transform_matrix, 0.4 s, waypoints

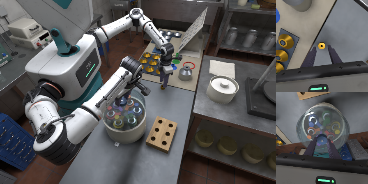R 329 -88 1089, -29 17 -94, -50 -86 0, 42. L 496 252 913, -1 0 -100, 50 -86 -1, 49. Base. Camera 537 -521 1654, -19 65 -73, 97 23 -4
right matrix: 0.813 -0.503 -0.294 0.329 -0.472 -0.864 0.172 -0.088 -0.341 -0.001 -0.940 1.089; gripper: 0.042
left matrix: 0.865 0.502 -0.007 0.496 0.502 -0.865 0.004 0.252 -0.004 -0.007 -1.000 0.913; gripper: 0.049
base: 0.000 0.000 0.000

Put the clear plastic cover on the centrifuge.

right matrix: 0.810 -0.505 -0.296 0.328 -0.476 -0.863 0.170 -0.088 -0.341 0.003 -0.940 1.079; gripper: 0.030
left matrix: 0.857 0.516 -0.007 0.496 0.516 -0.857 0.002 0.252 -0.005 -0.005 -1.000 0.914
